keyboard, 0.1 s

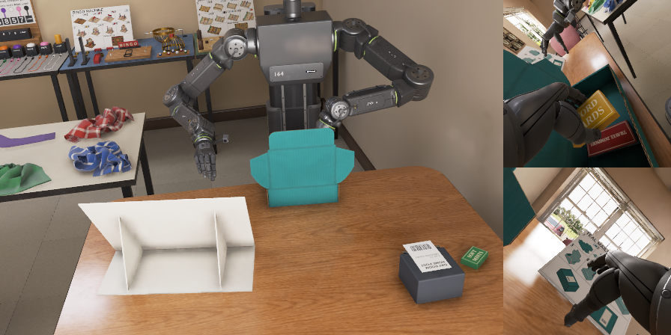R -181 765 1388, 9 82 -57, 12 -57 -81, 81, tips 13 -10 103, 17 89 104, 3 90 105, -11 90 102, -23 86 87. L 134 805 1519, 1 100 0, 94 -1 35, 50, tips 11 -13 105, 17 -76 107, 3 -75 105, -11 -75 102, -23 -75 92. Base. Camera 1666, -4 47 88, 100 8 0

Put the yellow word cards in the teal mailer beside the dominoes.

L> a15 f1 s1 e3 x15
